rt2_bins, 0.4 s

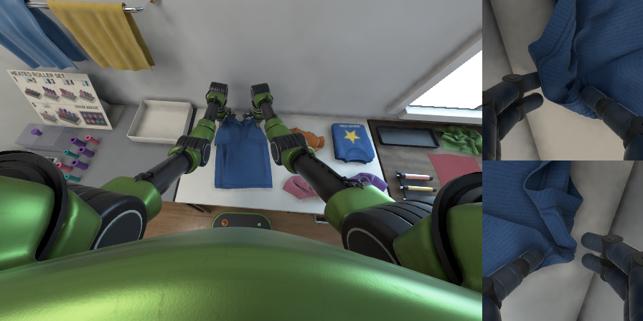R 715 -43 816, 40 15 -90, 85 32 43, 36, tips 0 -27 145, 12 26 146, -12 26 147. L 713 124 815, 39 -15 -91, -85 30 -42, 37, tips 0 27 145, 12 -26 146, -12 -26 146. Base. Head 3 66. Camera 95 3 1600, 40 2 -91, 5 -100 0

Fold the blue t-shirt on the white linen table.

0 147 126 133 128 126 128 181 128 128 128 128 128 128 128 128 128 146 130 133 128 125 128 180 128 128 128 128 128 128 128 128 128 128 128 128 128 128
